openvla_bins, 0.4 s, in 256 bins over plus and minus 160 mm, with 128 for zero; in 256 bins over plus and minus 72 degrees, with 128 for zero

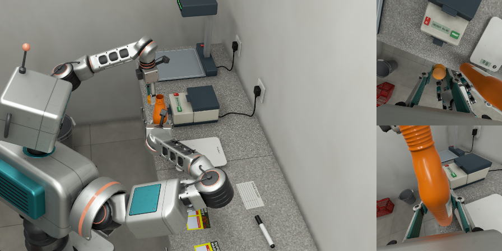R -115 -6 1761, -3 -24 97, 100 1 3, 58. L -159 -122 1847, 3 70 72, 37 66 -66, 38. Camera 1364, 3 -72 -69

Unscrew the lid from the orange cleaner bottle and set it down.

190 143 115 127 149 148 93 133 165 174 130 132 129 51
